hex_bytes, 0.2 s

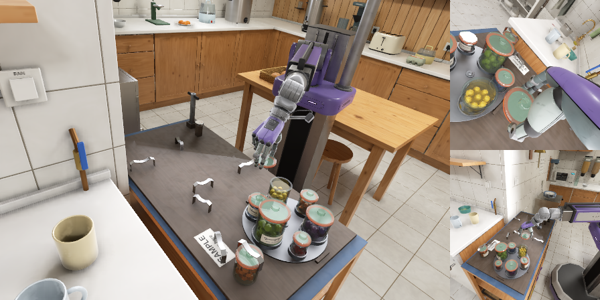R 190 506 758, -1 100 1, -61 0 -80, 68, tips 15 5 122, 24 88 123, 6 87 123, -8 29 64, -17 31 56. Base. Camera 674, 6 54 84, 99 -11 0

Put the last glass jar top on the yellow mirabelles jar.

A368187B97ED7F16846FC800800800800800800800800800800800800800800800800800800
